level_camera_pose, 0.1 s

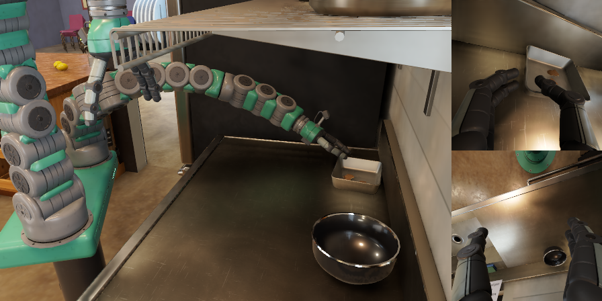R -190 185 611, 0 100 0, 51 0 86, 126, tips 0 -75 146, 12 74 147, -12 74 147. L 351 491 998, 74 46 -49, -40 -29 -87, 25, tips 0 22 146, 12 -20 147, -12 -20 147. Camera 1448, -2 42 91, 100 4 0
R452546403500600500551500586126t500500500i500500500m500500500 L588623499574546451460471413025t500500500i500500500m500500500

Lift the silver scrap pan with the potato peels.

R453546403500600500551500586126 L593626496575545451460471413020t500496500i500503500m500503500
